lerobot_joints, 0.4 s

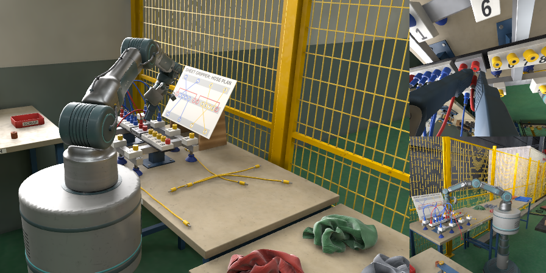R joints -50 63 51 22 78 -114, 415 593 1026, -39 11 -91, -38 -92 5, 11. Torso joints 293. Base. Camera -186 -1114 1599, 44 83 -34, 89 -45 4
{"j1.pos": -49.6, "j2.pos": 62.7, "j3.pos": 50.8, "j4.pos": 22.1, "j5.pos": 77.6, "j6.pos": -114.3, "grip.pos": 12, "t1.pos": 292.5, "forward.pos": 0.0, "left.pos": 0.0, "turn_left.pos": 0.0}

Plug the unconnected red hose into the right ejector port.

{"j1.pos": -49.6, "j2.pos": 62.8, "j3.pos": 50.9, "j4.pos": 22.0, "j5.pos": 77.4, "j6.pos": -114.3, "grip.pos": 0, "t1.pos": 292.5, "forward.pos": 0.0, "left.pos": 0.1, "turn_left.pos": 0.0}
